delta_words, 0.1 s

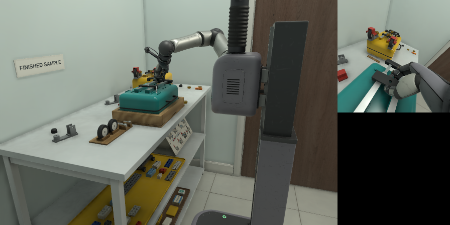R -68 226 1269, -46 88 11, 37 8 93, 16, tips 13 25 104, 19 56 105, 5 50 105, -8 36 47. Base. Camera 1153, 0 31 95, 100 1 0

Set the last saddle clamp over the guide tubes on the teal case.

R right 1 down 2 near 2 tipaway 1 tipleft 5 close 15t503515496i499489497m500498499r500499501 B500500500
